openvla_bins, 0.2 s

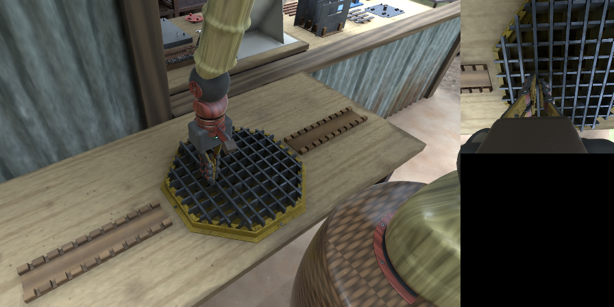R -50 55 802, -3 71 70, 82 -39 43, 5. Base. Camera 662, 3 -72 -69

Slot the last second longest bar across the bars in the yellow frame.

125 130 128 126 128 128 0 128 128 128
